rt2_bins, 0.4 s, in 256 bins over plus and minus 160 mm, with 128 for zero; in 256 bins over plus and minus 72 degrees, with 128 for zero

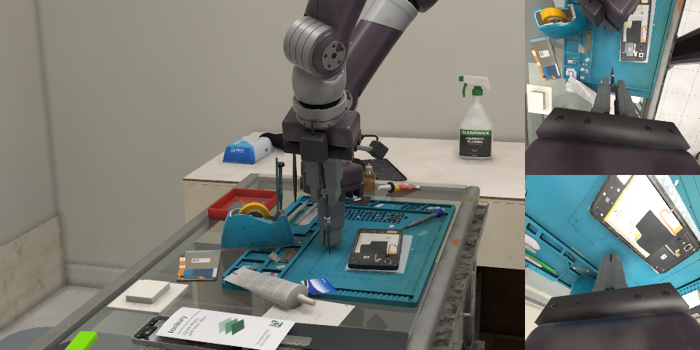R 467 142 23, 2 2 -100, -85 53 -1, 2. L 434 288 142, 5 -33 -94, -100 2 -6, 14. Base. Camera 121 1414 486, 33 -91 -26, -94 -33 -3

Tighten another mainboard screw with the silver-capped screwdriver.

0 128 131 126 128 127 156 239 128 128 128 128 128 128 255 128 128 128
